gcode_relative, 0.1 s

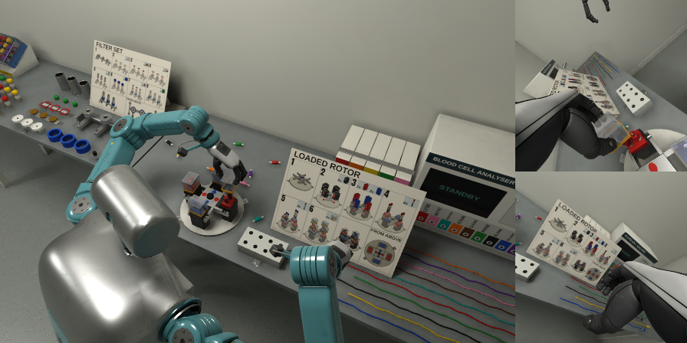R 399 -371 311, 0 0 -100, 100 0 0, 51, tips 15 14 124, 21 79 125, 4 80 125. L 496 78 203, 2 0 -100, -38 92 -1, 34, tips 16 -23 124, 21 -71 125, 4 -71 125. Base. Camera 2 -539 1092, 48 48 -74, 70 -71 0

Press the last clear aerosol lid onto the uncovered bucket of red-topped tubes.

T1 G91 G1 X0.0 Y0.0 Z0.0 A0.0 B0.0 C0.0 S50.6
T2 G91 G1 X-2.3 Y-0.1 Z-10.7 A0.0 B-0.1 C-0.8 S18.7
